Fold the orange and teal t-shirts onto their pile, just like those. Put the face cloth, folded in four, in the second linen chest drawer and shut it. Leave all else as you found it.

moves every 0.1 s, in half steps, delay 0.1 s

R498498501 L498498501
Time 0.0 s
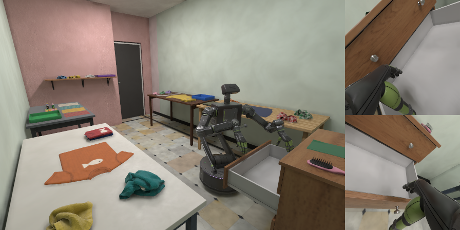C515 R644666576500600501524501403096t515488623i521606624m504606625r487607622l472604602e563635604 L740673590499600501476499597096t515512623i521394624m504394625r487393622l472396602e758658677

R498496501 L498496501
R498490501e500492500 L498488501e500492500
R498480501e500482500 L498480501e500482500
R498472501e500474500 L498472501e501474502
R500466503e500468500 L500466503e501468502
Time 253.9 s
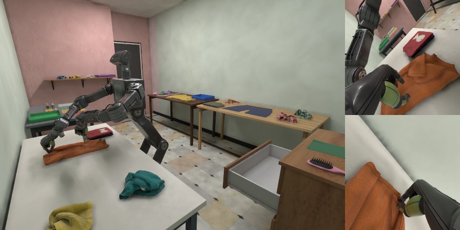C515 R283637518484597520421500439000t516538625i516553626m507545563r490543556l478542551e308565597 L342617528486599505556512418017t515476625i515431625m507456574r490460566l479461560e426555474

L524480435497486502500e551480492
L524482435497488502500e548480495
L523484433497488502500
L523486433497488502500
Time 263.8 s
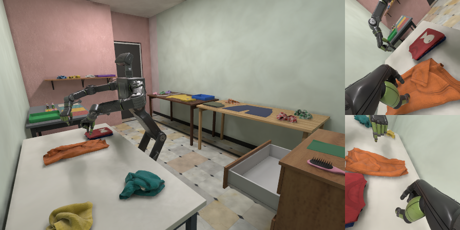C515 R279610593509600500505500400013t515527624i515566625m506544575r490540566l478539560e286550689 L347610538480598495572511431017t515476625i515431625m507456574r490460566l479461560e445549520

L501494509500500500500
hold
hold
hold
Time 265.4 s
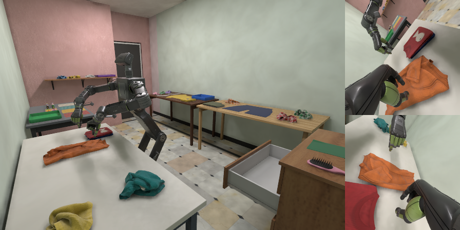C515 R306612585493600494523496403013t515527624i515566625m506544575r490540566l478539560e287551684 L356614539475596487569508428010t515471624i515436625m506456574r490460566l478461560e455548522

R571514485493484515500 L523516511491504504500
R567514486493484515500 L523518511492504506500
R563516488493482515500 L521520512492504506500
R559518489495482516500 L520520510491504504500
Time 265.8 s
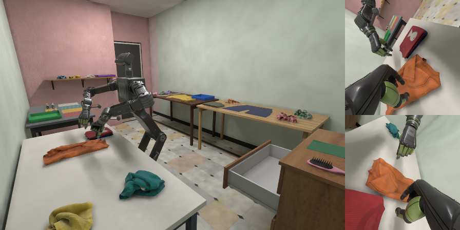C515 R321615581484598488535495406013t515527624i515566625m506544575r490540566l478539560e288555677 L361618540471594481566506426012t515473624i515435625m506456575r490460566l478461560e459548524

R551520492495482516500 L517520510491504504500
R545518494493482515500 L515520511491504504500
R539520499493484515500 L514520512491502504500
R533520501493486515500 L512520513491502504500
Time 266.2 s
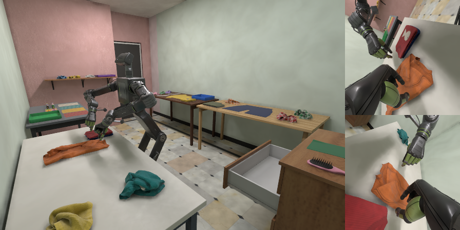C515 R332619578474595481548496412013t515527624i515566625m506544575r490540566l478539560e290561671 L365623542467591476564503423012t515473624i515434625m506456575r490460566l478461560e462548525

R528522502495490514500 L511522512492502506500
R526524501494494512500 L510524510495502506500
R523528501495494511500 L509524509495502506500
R521530502495494511500 L507522510494502505500
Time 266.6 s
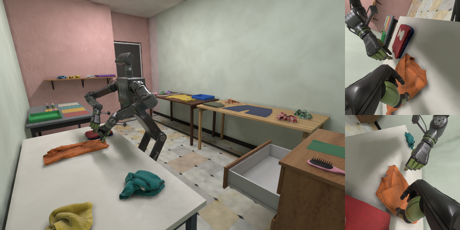C515 R338624578466591475555497416013t515527624i515566625m506544575r490540566l478539560e293567668 L367628544463588472563501422012t515473624i515434625m506456575r490460566l478461560e463549526

R515532504495494511500 L507522510495502504500
R514532505494496509500 L505522511495502504500
R510530503496496508500 L504522509495502504500
R508528501496496508500e511516495 L503520508496502505500
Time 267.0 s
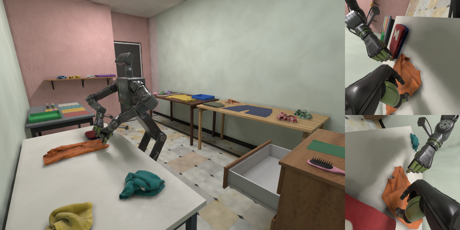C515 R342630578462588471558499419013t515527624i515566625m506544575r490540566l478539560e296573667 L368633545460586469562501421012t515473624i515434625m506456575r490460566l478461560e463551526

R507526502496496508500e509514496 L503518508496500505500
R505522504498496507500e508516501 L503516508497500502500
R504514505e506510501 L502508506
L500500503498500501500
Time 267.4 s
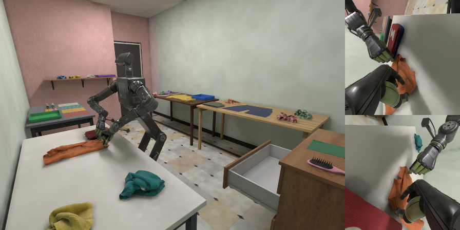C515 R343637577457584467561500421013t515527624i515566625m506544575r490540566l478539560e298577667 L369638546457584467561500421012t515473624i515434625m506456575r490460566l478461560e463554527

hold
hold
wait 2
R498496501
hold
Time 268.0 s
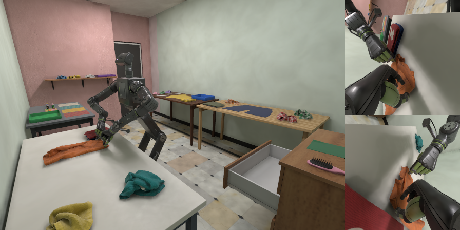C515 R343638578457584467561500421013t515527624i515566625m506544575r490540566l478539560e299577667 L369638546457584467561500421012t515473624i515434625m506456575r490460566l478461560e463555527

hold
L501498504
R500498503
hold
R500504503 L498502504
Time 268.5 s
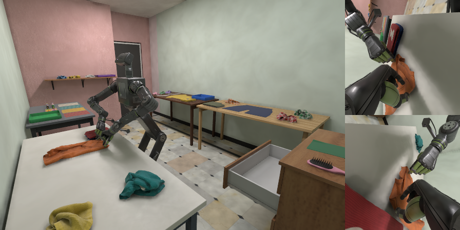C515 R343638577457584467561500421013t515527624i515566625m506544575r490540566l478539560e298577667 L369638546457584467561500421012t515473624i515434625m506456575r490460566l478461560e463555527

R500514500 L495512504
R499522498 L492520503
R500526497 L490522503
R500520500 L492516503
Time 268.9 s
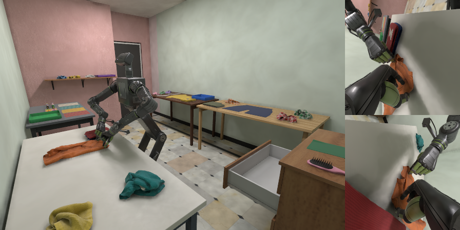C515 R343640577457584467561500421013t515527624i515566625m506544575r490540566l478539560e299579667 L368641546457584467561500421012t515473624i515434625m506456575r490460566l478461560e462557527

R498512501 L497510502
R498508504i500502501 L501508502i500498501
R498506504 L501506502
Ri500503501 L503504500i500496501
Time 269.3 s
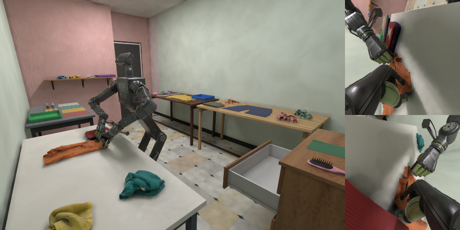C515 R343642576457584466561499421012t515527624i515564625m506544575r490540566l478539560e300580667 L367643547456583467561501421011t515473624i515436625m506456575r490460566l478461560e461559527

R498504504
Ri500504501 Li500496501
L501504502i500496501
Ri500504501 Li500495501
hold
Ri500504501 Li500495501
Ri500505501 Li500495501
hold
Rt500505500i501496500 Lt500495500i500503501
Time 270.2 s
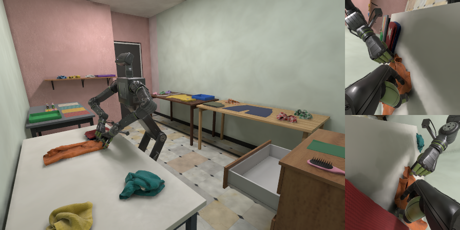C515 R343642577457584466561500421013t515527624i515566625m506544574r490540566l478539560e300580667 L367643547456583467561501421013t515473624i515434625m506456575r490460566l478461560e461559527

R498504504
Ri501495500 L502504499t501495500i501505500
R495504506t500504500i501494500 L503504498t500495500i501507500
Ri501493500 L505504496i501508499
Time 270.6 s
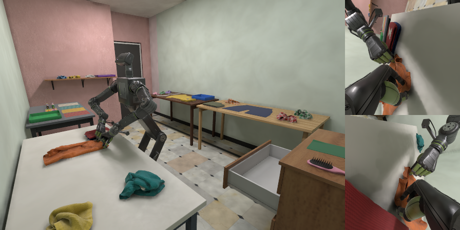C515 R343642576457584466561499421007t515531624i515563626m506544574r490540566l478539560e300580667 L367643547456583467561501421006t515468624i515437626m506456575r490460566l478461560e461558527

R496506508t500504500i501493499 L505504496t500495500i501508499
R496506508t500504500i501492499 L505506496t500495500i501509499
R496504508t500504500i501492499 L505506496t500495500
R496504508t500504500 Lt500495500i501507499
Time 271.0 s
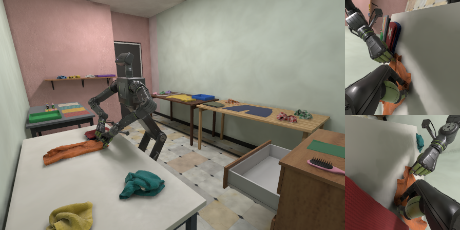C515 R343642577457584466561499421000t515536624i516558626m506544574r490540566l478539560e300580668 L367643546456583467561501421000t515463625i516443627m506456575r490460566l478461560e461558527

R496506508t500505500i501492499 L505504496t501494500i501503499
Rt500505500i501492499 Lt501492499
Rt501506500i501497499 Lt501492499
Rt501507499 L504506499i501506499
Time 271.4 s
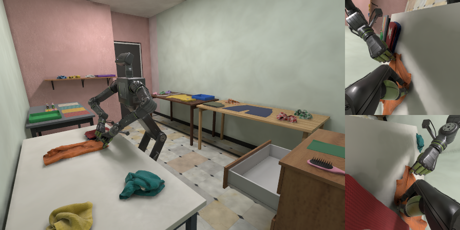C515 R342642577457584466561499421000t514538625i516556627m506544574r490540566l478539560e300580668 L367642546456583467561501421000t515460625i516442627m506456575r490460566l478461560e461557526

R496504505i501496499 Lt502484493i503520493m500500498r500500498l501500498
Rt502518493i503481493m500500498r500500498l500500499 L503504500t504470484i507535483m500500497r500500497l501500497
Rt504532485i506467484m500500497r500500497l501500497 Lt506459476i510544474m500500497r500500497
Rt505540477i506459474m500500497 Li509542475m500500497r500500497l501500497
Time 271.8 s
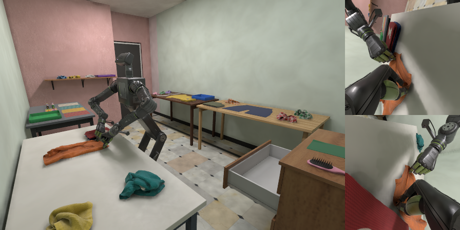C515 R342641577457583466561499421000t516540625i522552626m506544573r490540565l478539559e300579668 L367642546456583467561501421000t515459625i516444627m506456572r490460564l479461558e461557526

Rt505541477m500500497r500500497l501501497 Lm500500497r500500497
Ri507460474m500500497r500500497 Lm500500497r500500497l500500498
Rm500500497r500500497l500500498 Lm500500497r500500497l500500498
Rm500500497r500500497l500500498 Lm500500497l500500498
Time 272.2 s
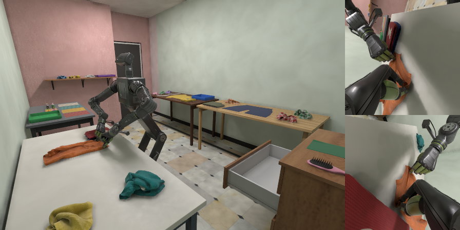C515 R342642578457584466561500421000t511541625i517552626m506544569r490540562l479540556e300580668 L368642546456583467561501421000t515459625i516444627m506456569r490460561l479461555e461557526

R497500502m500500497l500500498 L503500500500500497500m500500497r500499497l500499498
R495488504502500499500m500500497r500501497l500501498 L502488499502500496500m500500497l500499498
R494474502503500498500m500500497l500501498 L499474498502500493500m500500497
R494464499504502495500l500501498 L497464500502500493500m500499498r499499499l500499499
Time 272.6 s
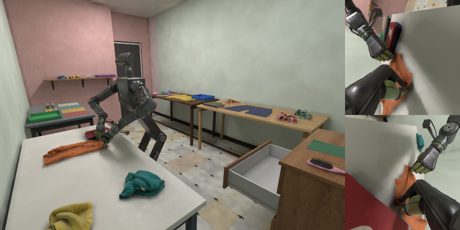C515 R342641578458584467561500421000t511541624i517551626m506544565r491541558l479540553e299579668 L368641545457585468561500421000t515459625i516444627m506456565r491460557l479460552e461556526

R497460500504502495500m500501498r499501498 L497460500504500495500m500499498l500499499
R497458500504500495500l500501499 L496456498504500495500r500499499
R496456498504500495500r499501499 L496456498504500495500r500498499l500499499
R493454498505500494500r500502499 L493454498504500495500
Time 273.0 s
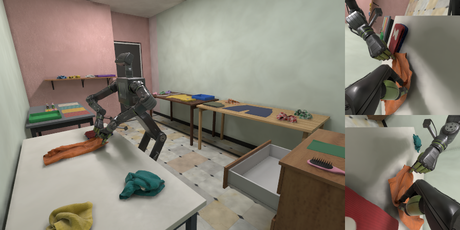C515 R341632577461587470561500421000t511541624i517551626m506545563r490542556l478542551e296573667 L367633544461587470561500421000t515459625i516444627m506455563r490459556l478459551e461551525

R493452498505500494500 L492450496504500492500
R492448496505500494500 L492448496504500492500
R490448497505502494500e483450490 L490446497505500494500
R489444495505502494500 L491444494505500494500
